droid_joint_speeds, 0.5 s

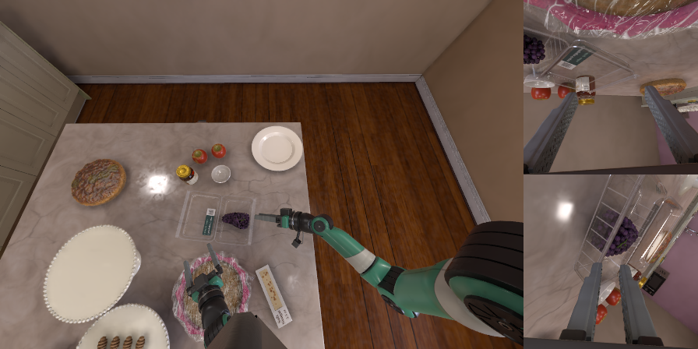R joints 6 -24 102 55 -38 -2, 308 -109 83, 75 43 -51, 21 58 79, 20. L joints -8 -18 114 4 -41 -5, 371 135 136, 81 -16 -57, 20 98 0, 80. Torso joints 505. Base. Camera 237 -42 795, 24 -27 -93, -75 -66 0

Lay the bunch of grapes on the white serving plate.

[-0.15, 0.03, 0.12, -0.29, -0.04, -0.32, 0.09, 0.00, 0.00, 0.00, 0.00, 0.02, 0.00, 0.00, 0.000, 0.000, 0.000, 0.000]
